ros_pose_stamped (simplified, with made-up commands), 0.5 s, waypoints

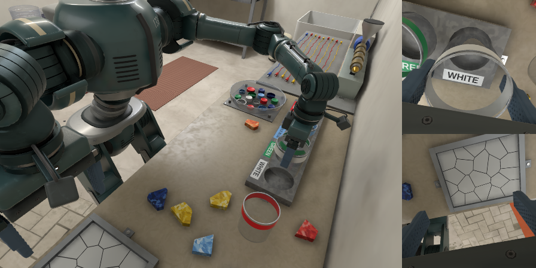R 305 -373 256, 0 0 -100, 1 -100 0, 110. L 542 111 132, -1 0 -100, 1 -100 0, 86. Base. Camera 559 -448 585, -37 68 -64, 85 53 7
right_pose: {position: {x: 0.3049, y: -0.3731, z: 0.2561}, orientation: {x: -1.000, y: -0.005, z: 0.000, w: 0.000}}
right_gripper: {position: 0.1100}
left_pose: {position: {x: 0.5423, y: 0.1114, z: 0.1315}, orientation: {x: -1.000, y: -0.003, z: 0.005, w: 0.002}}
left_gripper: {position: 0.0857}
base: {forward: 0.0000, left: 0.0000, turn_left: 0.000}

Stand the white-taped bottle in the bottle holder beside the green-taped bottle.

right_pose: {position: {x: 0.3050, y: -0.3732, z: 0.2565}, orientation: {x: -1.000, y: -0.005, z: 0.000, w: 0.000}}
left_pose: {position: {x: 0.5427, y: 0.1107, z: 0.1083}, orientation: {x: -1.000, y: -0.003, z: 0.003, w: 0.002}}
left_gripper: {position: 0.0828}
base: {forward: -0.0002, left: 0.0000, turn_left: 0.000}
